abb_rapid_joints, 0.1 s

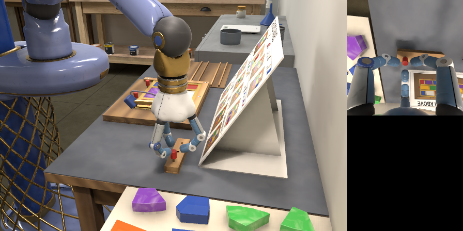R joints 39 64 12 56 -12 62 -94, 573 -339 42, -1 1 -100, 42 91 1, 25, tips 0 -21 132, 18 10 133, -18 10 132. Torso joints 586. Base. Camera 739 -929 435, -24 86 -45, 97 26 -2
MoveAbsJ [38.9,63.9,11.7,55.9,-11.6,61.7,-93.5], vmax, fine, tool0;
g_MoveTo 25.4;
Set_thumb [0.0,-20.9,132.1];
Set_index [18.1,10.4,132.6];
Set_middle [-17.7,10.1,132.1];
Set_torso [585.8];
Set_base [0.0,0.0,0.0];

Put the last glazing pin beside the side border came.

MoveAbsJ [38.9,64.9,11.5,56.1,-11.8,60.5,-93.4], vmax, fine, tool0;
g_MoveTo 25.5;
Set_thumb [0.0,-20.2,132.1];
Set_index [18.1,10.5,132.6];
Set_middle [-17.8,10.1,132.1];
Set_base [0.0,0.2,0.0];
